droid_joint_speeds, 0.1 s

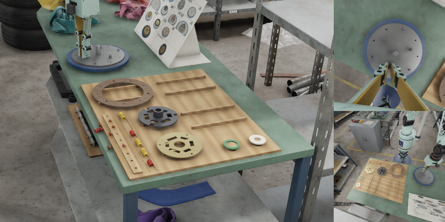R joints -65 42 111 0 27 6, 332 655 50, 0 0 -100, 86 -51 0, 10. Torso joints 164. Base. Camera 1235 -1117 919, -26 83 -50, 95 32 4

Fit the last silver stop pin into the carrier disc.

[0.00, 0.01, 0.00, 0.00, -0.01, 0.00, 0.89, 0.000, 0.000, 0.000, 0.00]
